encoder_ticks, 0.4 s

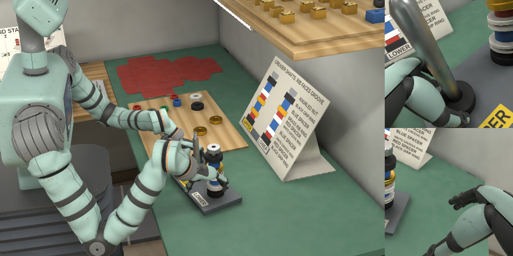R joints 20 13 11 129 77 -131 68, 440 -221 967, 0 35 -94, 100 0 0, 81, tips 13 -10 103, 18 89 104, 3 90 105. L joints 25 27 -39 113 37 -83 91, 454 60 838, 3 -40 -92, -100 -8 0, 35, tips 12 -8 105, 13 -73 105, 5 -38 52. Torso joints 272. Base. Camera 293 -1304 1765, 10 87 -49, 99 -15 -6
2281,2196,2174,3513,2927,560,2823,81,13,-10,103,18,89,104,3,90,105,2331,2356,1607,3329,2466,1107,3083,35,12,-8,105,13,-73,105,5,-38,52,272,0,0,2048

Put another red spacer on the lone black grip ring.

2281,2196,2173,3513,2927,560,2824,81,13,-10,103,18,89,104,3,90,105,2327,2423,1678,3423,2581,1030,3090,43,12,-1,105,13,-77,105,5,-37,60,272,0,0,2048
